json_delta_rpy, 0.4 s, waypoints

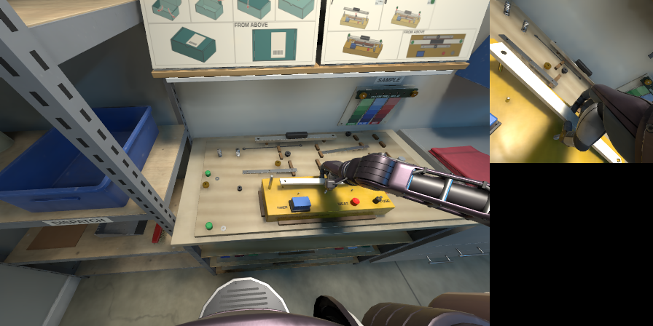R 420 -291 98, 0 -3 -100, 100 -2 0, 8, tips 15 24 91, 15 53 91, 5 37 56, -8 35 50, -18 34 45. Base. Camera 128 -9 548, 66 -4 -75, -7 -100 0

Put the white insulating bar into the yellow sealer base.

{"arm": {"position": {"x": 0.1, "y": 0.3, "z": -1.8}, "rotation": {"roll": -0.4, "pitch": 0.0, "yaw": 0.0}, "grip": 0.06, "thumb": {"thumb_x": 0.4, "thumb_y": 1.9, "thumb_z": -0.9}, "index": {"index_x": 0.1, "index_y": -2.9, "index_z": -0.7}, "middle": {"middle_x": 0.0, "middle_y": 0.0, "middle_z": -0.1}, "ring": {"ring_x": 0.0, "ring_y": 0.0, "ring_z": -0.2}, "little": {"little_x": 0.2, "little_y": 0.0, "little_z": 0.0}}}
